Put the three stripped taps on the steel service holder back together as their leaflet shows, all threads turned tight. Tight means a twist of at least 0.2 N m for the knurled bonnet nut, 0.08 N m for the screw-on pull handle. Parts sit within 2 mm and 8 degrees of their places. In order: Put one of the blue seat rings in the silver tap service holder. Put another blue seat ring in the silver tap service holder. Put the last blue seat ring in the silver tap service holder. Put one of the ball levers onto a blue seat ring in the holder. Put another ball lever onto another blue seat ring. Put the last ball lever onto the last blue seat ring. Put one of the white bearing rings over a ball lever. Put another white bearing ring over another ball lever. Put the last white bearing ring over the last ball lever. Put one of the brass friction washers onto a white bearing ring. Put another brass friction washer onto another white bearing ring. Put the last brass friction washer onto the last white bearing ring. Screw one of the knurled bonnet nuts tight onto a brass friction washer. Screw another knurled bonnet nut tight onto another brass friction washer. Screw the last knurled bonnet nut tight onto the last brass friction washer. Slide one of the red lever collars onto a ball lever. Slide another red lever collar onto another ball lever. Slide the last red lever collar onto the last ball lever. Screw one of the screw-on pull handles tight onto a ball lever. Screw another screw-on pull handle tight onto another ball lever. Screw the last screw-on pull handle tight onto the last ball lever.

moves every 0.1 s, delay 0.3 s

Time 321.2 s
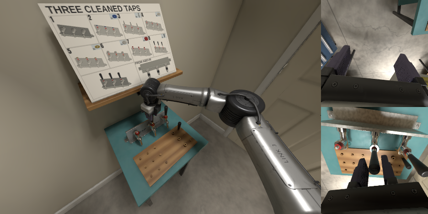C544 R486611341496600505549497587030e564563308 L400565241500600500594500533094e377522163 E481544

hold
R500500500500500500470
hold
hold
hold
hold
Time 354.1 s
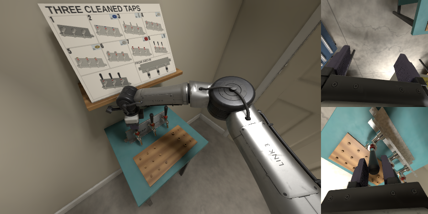C544 R466610326496600506484494598030e546550304 L400565241500600500594500533094e377522163 E481544

R500500500502441496500
R499500500503441496500
R499501500503442497500
R499500499502442497500
R500500500502441497500
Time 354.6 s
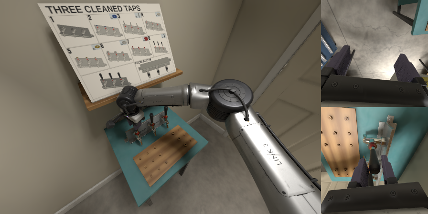C544 R466610326496600506413494549030e547552305 L400565241500600500594500533094e377522163 E481544

R500500500502441497500
R500501500503442497500e501503501
R500500500503442497500
R500500500503441496500
R500500500502441496500
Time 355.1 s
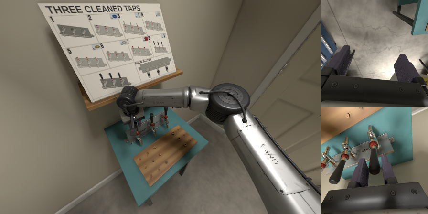C544 R466611326495600505419499441030e548556306 L400565241500600500594500533094e377522163 E481544

R500500500502442497500
R500500500502442497500
R500500500503441497500
R500500500503441497500
R500500500502441496500e499502500
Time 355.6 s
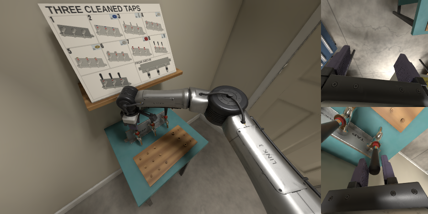C544 R466611326495600505510506401030e548559306 L400565241500600500594500533094e377522163 E481544

R500500500502442496500
R500500500503442497500
R500500500503441497500
R500500500503441496500
R499500500502442496500
